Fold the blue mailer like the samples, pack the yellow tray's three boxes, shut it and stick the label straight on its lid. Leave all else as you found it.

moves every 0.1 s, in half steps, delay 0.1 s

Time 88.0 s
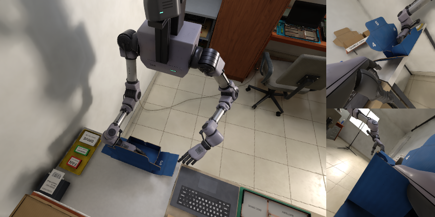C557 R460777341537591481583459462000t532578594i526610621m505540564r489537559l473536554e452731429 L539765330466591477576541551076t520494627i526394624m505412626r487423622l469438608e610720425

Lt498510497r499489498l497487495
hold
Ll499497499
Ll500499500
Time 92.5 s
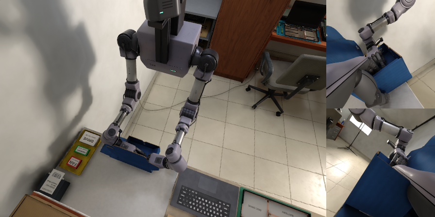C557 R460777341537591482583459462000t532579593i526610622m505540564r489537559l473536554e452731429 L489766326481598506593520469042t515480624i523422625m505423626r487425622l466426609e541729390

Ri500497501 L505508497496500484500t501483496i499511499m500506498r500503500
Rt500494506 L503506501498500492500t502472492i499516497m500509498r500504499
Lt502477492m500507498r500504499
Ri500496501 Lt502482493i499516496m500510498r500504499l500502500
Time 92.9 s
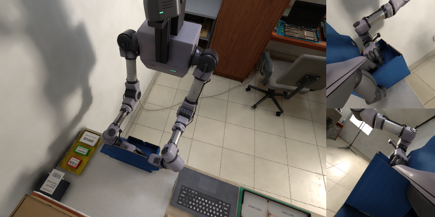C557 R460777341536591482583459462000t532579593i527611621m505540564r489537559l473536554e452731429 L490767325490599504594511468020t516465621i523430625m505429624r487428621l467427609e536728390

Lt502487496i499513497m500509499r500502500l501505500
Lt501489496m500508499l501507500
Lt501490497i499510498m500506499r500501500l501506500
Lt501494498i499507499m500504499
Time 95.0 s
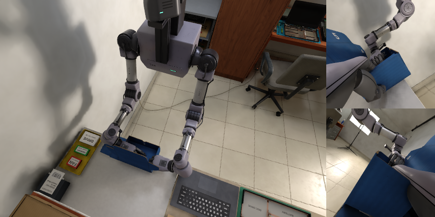C557 R460777341536591482583459462000t532579593i526610621m505540564r489537559l473536554e452731429 L490767325461591514586541470006t515462622i521442624m505442625r488439621l468433609e550729386

hold
Li499510497m500503498r500503499l500502500
hold
L504496500500496512500t504475490i500508498m500502499r500502500
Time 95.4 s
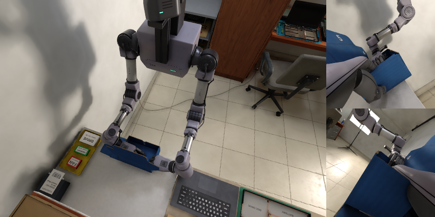C557 R460777341536591482583459462000t532579593i527611621m505540564r489537559l473536554e452731429 L490766326459590515585544470007t515463622i521441624m505442625r488440621l467431609e552729385

L504496500491494509500t503479492i500506498m500501499r500501500
L505496502486494508500t503481493i500505499
Ri500495502 L504496503482494505500t502483494i500504500m500501500
L502498503481494504500i500503500l501502500
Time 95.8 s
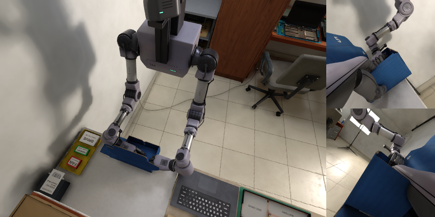C557 R460777341536591482583459462000t533579593i527611621m505540564r489537559l473536554e452731429 L491766325458591508585542469007t516463623i522441624m505441625r488439621l467431609e552730387

L503498505479494503500t500485494l501502500
L501498506479494503500t499484494m500501499l501502500
L500498504478496501500t499485495l501502500
Ri499494502 L500498504479496500500m500502499r500503499l501502500
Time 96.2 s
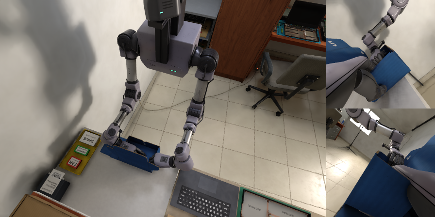C557 R460777341536591482583459462000t532579593i526610621m505540564r489537559l473536554e452731429 L491766325460591493587536467007t517462623i522441625m505440625r488439622l468432609e552732394

L498500505479496500500m500503499l502502500
L498500505478494498500t499486495l502502500
Rt501495505 L497500504478494498500l502502500
L497498504480496497500l502502500
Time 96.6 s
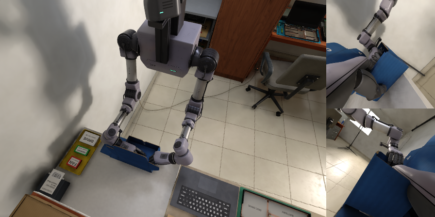C557 R460777341537591482583459462000t532578593i526610621m505540564r489537559l473536554e452731429 L491766325462590479589529465006t517461623i522441625m505440626r488438622l468433609e551734400

L497498504478496498500l502502500
L496500505477494497500t498487495l502502500
Rt501496505 L496500505477494497500m500504498l502502499
L496500505480496497500l502503499
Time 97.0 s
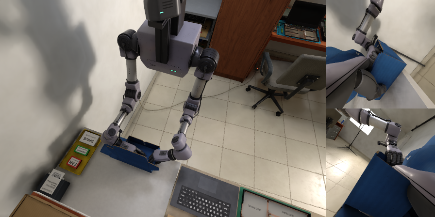C557 R460777341536591481583459462000t533578593i526610621m505540564r489537559l473536554e452731429 L491766325466587465591521464006t516461623i521441625m505440626r488438622l468435610e548735407

L496500505480496497500r500504499l502502500
L497500504478494498500l502500500
L496500505477494497500l502500500
L497500504477496499500l502501500
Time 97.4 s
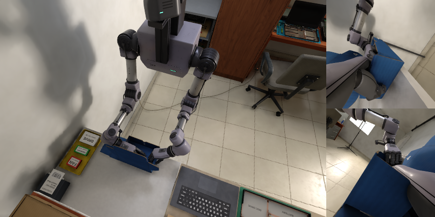C557 R460777340536591481583459462000t533579594i526610621m505540564r489537559l473536554e452731429 L490766325469582452592514464005t516461623i521441625m505440625r488439622l468436609e545736414

L497502504472500504500r500504498l500501500
L497502504472502507500l500501500
Rt500495505 L497500504481502504500i500502499l500501500
Lt499486494r500502499
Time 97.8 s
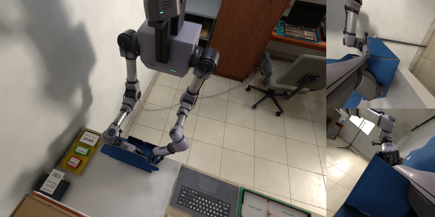C557 R460777340536591481583459462000t533579594i526610621m505540564r489537559l473536554e452731429 L490766325468572438592508462005t515461623i521441625m505441625r488440621l469437609e544736421

Ll500501500
Ll500501500
Lt500481492i500505499m500505498l500502500
Lt501473487i500510497m500507497r500504499
Ll500502500
Lt502472486i500510497m500508497l500502499
L497502502
L497506502497500504500
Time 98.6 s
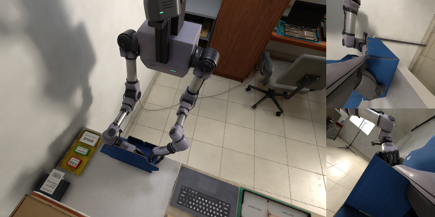C557 R460777341536591481583459462000t533579594i526610621m505540564r489537559l473536554e452731429 L490766325468571437592507462004t515460623i521442625m505441625r488440622l469439609e543736422

L497510502496500505500l499500500
Ri500495502 L497514504495500503500l499500500
L497516504t502473486m500508496l499500500
hold
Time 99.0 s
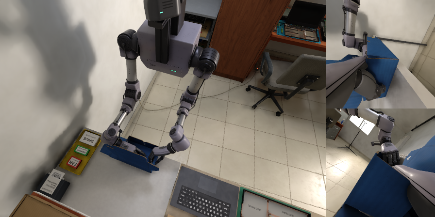C557 R460777341536591481583459462000t533578594i526610621m505540564r489537559l473536554e452731429 L490766325468570437592508462004t515460623i521442625m505441625r488440622l469438609e544736422

L497516502
hold
Lt504475488i499515494l500501500
R504522511503498498500 Lt503483493i499510496m500506498r500503499
R503516510507494508500t501495505 Lt501496499i500502500m500501500r500501500l500501500
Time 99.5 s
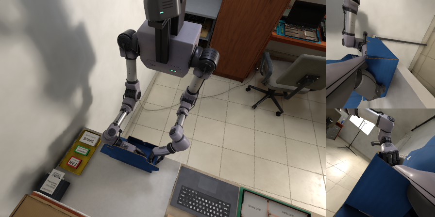C557 R460777340536591481583459462000t533579594i526610621m505540564r489537559l473536554e452731429 L490767325468571437592508462004t515461622i521442625m505441625r488440622l469438609e543736422

R503510505511490515500 L499516503495502503500t499500500i500499500m500499500r500499500l500499500
R502506503512488518500 L499518503490500503500t499500500i500498500
R503506505511488516500 L499520503489500504500m500499500r500498500l500498500
R504508507t500499502 L501524506488500502500t500500499i500498500m500498500r500498500l500498500
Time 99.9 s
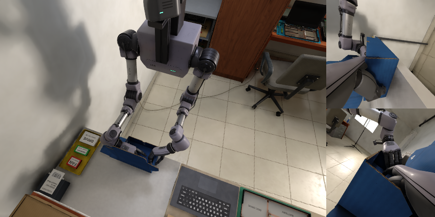C557 R459776340529595488588469465000t533575597i527612621m505540564r489537559l473536554e454730425 L490766324468569435592508463008t514464623i522441625m505440625r488439622l469437609e544736423

Rt499503498i499492503 L503524505488500502500t500502499i500496500m500496500r500496500l499496500
R503514510503498505500t499504496i499492503 L502526508t500508500i501493500m500493500r499493500l499493500
Ri499491503 Lt500510501r500495500
Ll499497500
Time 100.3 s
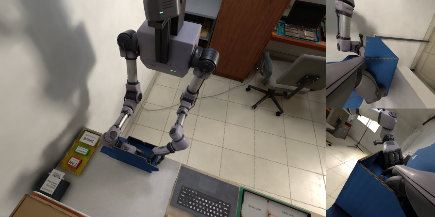C557 R459776340528595490589470466000t533577596i527612621m505540564r489537559l473536554e454729423 L490766324467567433593508463018t514468623i522436625m505435625r488434622l468432609e544736424

Lt500503501i500498500l500501500
Ri499490503
hold
L504524507t501498500i500501500m500502500r500503500l500502500
R504512511 L504518507494502501500t501495500i500503500m500505500r500505500l501504500
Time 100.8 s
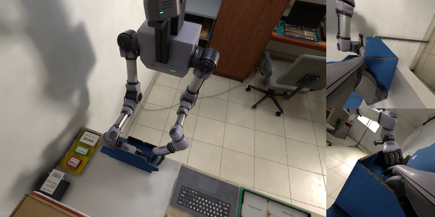C557 R459776340528595490589470466000t533578595i527611620m505540564r489537559l473536554e454729423 L490766324467567434593508463025t514473624i522433625m505433625r487432622l467432609e544736424

Ri499489504 L503514505496504500500r500505500l501505500
L501508506497504499500t500496500i500503500m500505500r500505500l501504500
R503510510 L501504506497502499500t500497500i500503500m500505500r500505500l501504500
R502498508 L503504505t500497500i500503500m500505500r500505500l501504500
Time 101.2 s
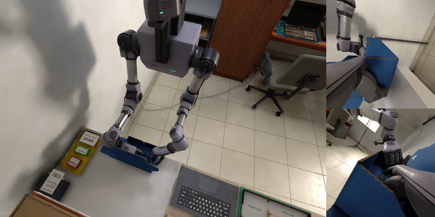C557 R459776340528595490589470466000t533578595i527611621m505540564r489537559l473536554e454729423 L490766325467569435592508462016t515468624i522436625m505439625r488439622l469437609e544736423

R501486506 Lt500497500i500503500m500505500r500505500l501504500
R499476503 L502506503t500496500i500503500m500500499r500501500l501504500
R503474498500498500500i499494502 L508506502i500503500m500500499l501505500
R521484493499498489500i500504499 L525506500500500500500t500501500i500504500m500499500l501505500
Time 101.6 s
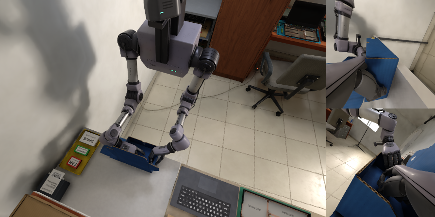C557 R459772340526596491590472466000t533578595i526601624m505540564r489537559l473536554e455729423 L490766325467568434592508461010t515466624i522440625m505442625r488442622l470442609e544736423

R537496493498496480500i501508497 L542506497i500504500l500499500
R547502494495494475500i501508497 L553506496t500499500i500500501r500501500l500500499
R540504494495496478500i501505498 L548506496t500493498i500500499m500501499l500501500
R523514496498498488500 L530506500t501488497i500502499m500502499r500502499l499500500
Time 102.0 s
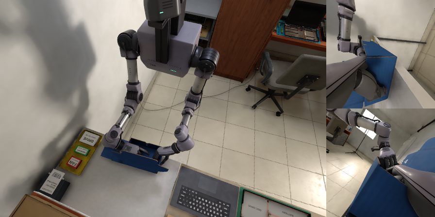C557 R467771339540591490586459470000t533578595i526608622m505540564r489537559l473536554e455728422 L498766324467568434592508462010t515466625i521442626m505441625r488442622l470443609e552737422

R506520499 L512506500500500500500t501487496i500505498m500502499r500502499
R498524501 L501506502t501489497m500502499l500501500
R498524501 Lm500502499l500501500
R500524500 Li500503499
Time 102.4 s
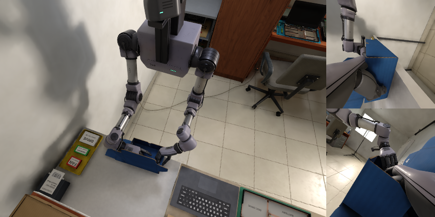C557 R469774339542590489585456470000t533578595i526610621m505540564r489537559l473536554e455728421 L500766324468568434592507463006t515464624i521443625m505443624r488443621l470443609e556737422

R500526500 Li500502499l500502499
R501532502
R504534503 Lm500501500
R506532503 Lt502488496l500501500
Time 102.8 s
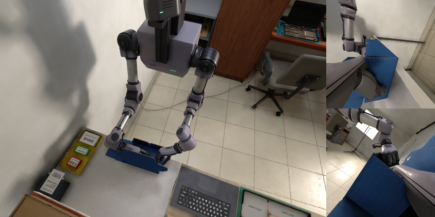C557 R467777338538591486586459470000t533578595i526610621m505540564r489537559l473536554e455728422 L500766324468568434593507463006t515464624i521444624m505443624r488443621l470443609e556737422

hold
hold
L504498503503498496500t501489497
Rt500498502i500497501 L501490502509496491500t501495499i500501500r500501500l500501500
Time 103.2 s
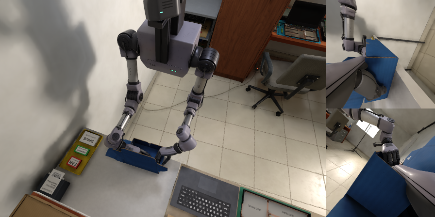C557 R467777338536592485587461470000t533579593i527612620m505540564r489537559l473536554e456728423 L500766324469568434593507463006t515464624i521443624m505443625r488443621l470443609e556737422

L500482500520498491500t500501500i500501500m500500499r500500499l500500499
Rt500498503i500496502 L501478497529502495500i500499500m500499500r500499500l500499500
Rt500497503 L503478496535504497500t500500499l500498500
Rt500497503 L503480498537502497500t500500499i500498500m500498501r500498500
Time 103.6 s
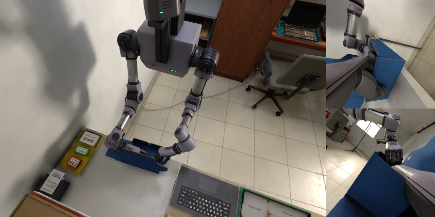C557 R467777338536592485587461470000t533579593i527612621m505540564r489537559l473536554e456728423 L500763324473579445593507465009t515466625i521442625m505442625r488442621l470442609e552737418

Rt500497503i500496502 L503480498537502497500t500501500i500498500m500497500r500497500l499497500
Rt500497504 L503480498536502498500t500506500i501494500m500494500r499493500l499494500
L504478500534498499500t500510500i501490500m500491500r499491500l498490500
R510528506i500495501 L505476502534494499500t500511500i501488501m500489501r499490500l498489500
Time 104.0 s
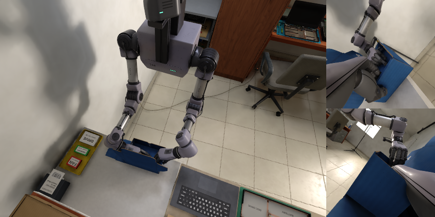C557 R467777338537592485587460470000t533579594i527611621m505540564r489537559l473536554e456728423 L500759324474591468593515467017t515470624i522438625m505438625r488437621l469438609e553735406

L506474503533490498500r499492500l498491500
Ri500497501 L507474505533486498500m500495500
Rt500497503i500496501 L508474507534484499500t500501500
L510474506532486500500r500499500
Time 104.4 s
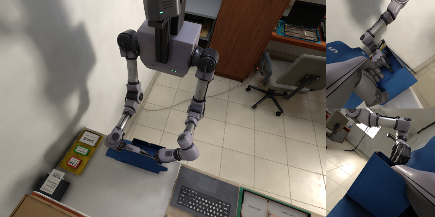C557 R467777338537592485587460470000t533579594i527611621m505540564r489537559l473536554e456728423 L501754326476596489595521479036t515479624i523428626m505428625r487428621l467427609e555734399

L508474507531486499500
Ri500496502 L512474505531484499500
Rt500496504i499495502 L524476498530478500500
L542478493528472496500
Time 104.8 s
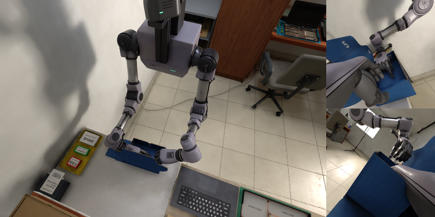C557 R467777338537592485587460470000t533579594i527611621m505540564r489537559l473536554e456728423 L503749328476597508597524495036t515479624i523428626m505427625r487427621l466427609e558733394

L550482491525470495500
L550480488526468497500
L548482487526468497500
L542484488524468498500
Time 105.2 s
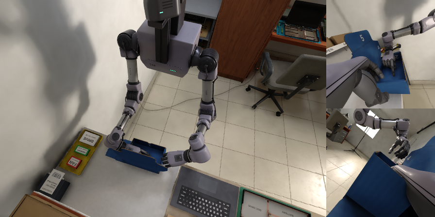C557 R467777338537592485586460470000t533578594i526610621m505540564r489537559l473536554e456728423 L512744326475595521596520521036t515479624i523428626m505427625r487427621l466427609e571731391

L533490486522468499500
L527494483522468502500
R508528507508494486500 L521498479522466502500
L518500479523464503500
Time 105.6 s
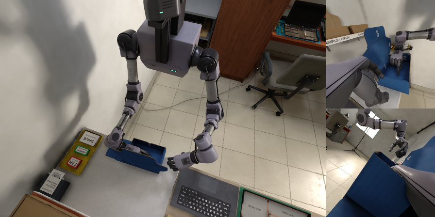C557 R467777338537592485586460470000t533578594i526610621m505540564r489537559l473536554e456728423 L518742324469590530588515545036t515479624i523428626m505427625r487427621l466427609e582728390

L513500479521466504500
Ri500496502 L516500480520466503500
L513498479520466503500
L513500479520466503500
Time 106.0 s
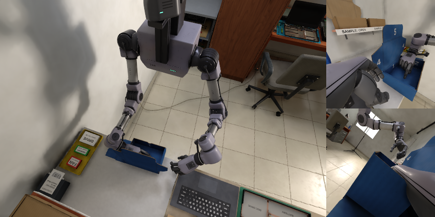C557 R467777338538591485586460470000t533578595i526610622m505540564r489537559l473536554e456728423 L521742319459584535573508567036t515479624i523428626m505427625r487427621l466427609e587726391

Ri500496501 L509500475518468504500
Ri500497501 L499502466515472503500
L482506448510484501500
Rt501497503 L465510437503494501500
